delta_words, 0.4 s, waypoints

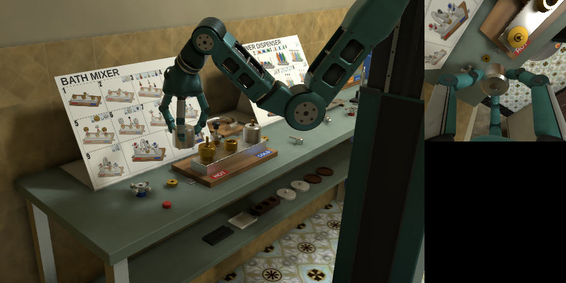R -65 370 969, 0 100 -1, 84 0 -55, 49, tips 0 -33 152, 27 16 152, -29 17 152. Base. Camera 526, 0 38 92, 100 -1 0

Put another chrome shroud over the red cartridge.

R right 48 up 10 away 64 cw 4 close 15t500513496i484491494m516490494 B500500500
